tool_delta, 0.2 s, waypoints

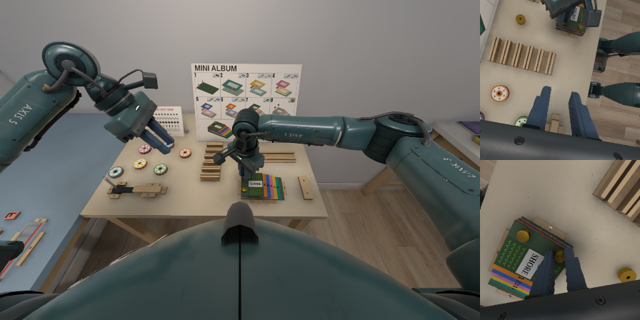R 16 451 316, 0 100 0, -69 0 72, 14. L -191 292 298, 43 90 0, 0 0 -100, 26. Base. Head 0 50. Camera 1294, 0 76 64, 100 0 0

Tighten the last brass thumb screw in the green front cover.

R500500500500500557493 E501500
